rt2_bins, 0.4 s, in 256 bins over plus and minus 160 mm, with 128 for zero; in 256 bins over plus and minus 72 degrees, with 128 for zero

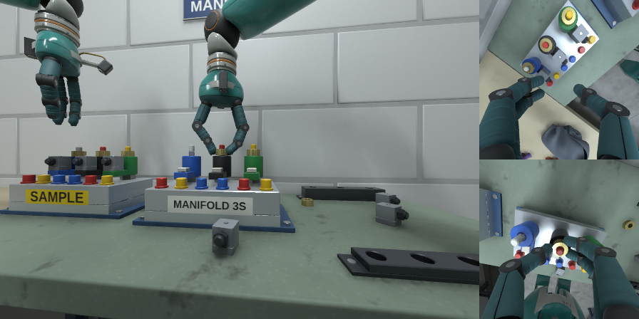R 504 80 128, 0 1 -100, 29 -96 -1, 16, tips 0 -17 145, 12 15 146, -12 17 146. L 463 397 194, 1 0 -100, -77 -63 -1, 45, tips 0 31 145, 12 -31 147, -12 -31 146. Base. Head 6 0. Camera 183 9 105, 99 10 0, 10 -99 0

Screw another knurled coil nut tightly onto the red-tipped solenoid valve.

0 128 128 128 128 128 100 208 128 118 131 128 136 130 128 137 130 128 128 128 128 128 128 163 128 128 128 128 128 128 128 128 128 128 128 128 128 128
